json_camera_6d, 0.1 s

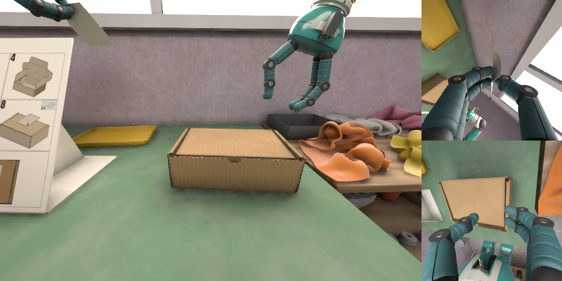R 148 -87 318, -34 87 36, 94 34 6, 44, tips 0 -31 145, 12 30 147, -12 30 147. L -347 -312 373, 57 21 79, 1 -97 25, 0, tips 0 8 145, 12 -4 145, -12 -5 146. Base. Head 0 22. Camera 1048, 0 -93 -37
{"right": {"position": [0.148, -0.087, 0.318], "rotation": [0.067, -0.355, 0.932, 0.938, 0.341, 0.063], "gripper": 0.044, "thumb": [0.000, -0.031, 0.145], "index": [0.012, 0.030, 0.147], "middle": [-0.012, 0.030, 0.147]}, "left": {"position": [-0.347, -0.312, 0.373], "rotation": [-0.820, 0.135, 0.557, 0.009, -0.969, 0.248], "gripper": 0.000, "thumb": [0.000, 0.008, 0.145], "index": [0.012, -0.004, 0.145], "middle": [-0.012, -0.005, 0.146]}, "base": [0.000, 0.000, 0.000], "head": [-0.001, 0.380]}

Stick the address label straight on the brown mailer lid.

{"right": {"position": [0.131, -0.086, 0.332], "rotation": [0.068, -0.357, 0.931, 0.938, 0.340, 0.062], "gripper": 0.044, "thumb": [0.000, -0.031, 0.145], "index": [0.012, 0.030, 0.147], "middle": [-0.012, 0.030, 0.147]}, "left": {"position": [-0.290, -0.298, 0.356], "rotation": [-0.828, 0.115, 0.549, 0.030, -0.968, 0.248], "gripper": 0.000, "thumb": [0.000, 0.002, 0.143], "index": [0.012, 0.001, 0.143], "middle": [-0.012, -0.001, 0.144]}, "base": [0.000, 0.000, 0.000], "head": [0.002, 0.381]}
